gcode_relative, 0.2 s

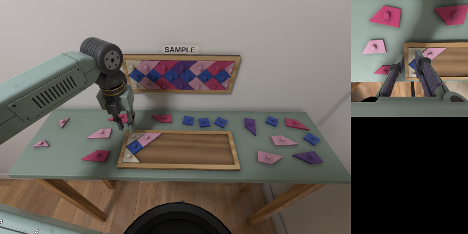R 590 179 76, 0 0 -100, 0 -100 0, 25. Base. Camera 235 2 510, 67 2 -74, 3 -100 0

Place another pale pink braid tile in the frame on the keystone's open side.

G91 G1 X4.7 Y33.4 Z-0.8 A0.0 B0.1 C-13.6 S25.3
